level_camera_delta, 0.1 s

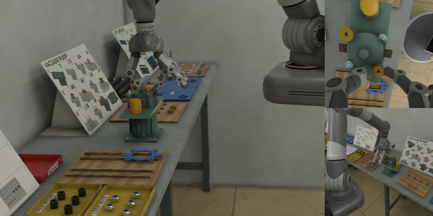R -62 355 1527, 0 100 0, 99 0 -12, 21, tips 0 -24 176, 30 118 163, 0 20 178, -30 117 163. Base. Camera 541, -2 27 96, 100 6 0

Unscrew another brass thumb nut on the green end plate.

R500499501500461500485t500504499i500494504m500495498r500494504 B500500500
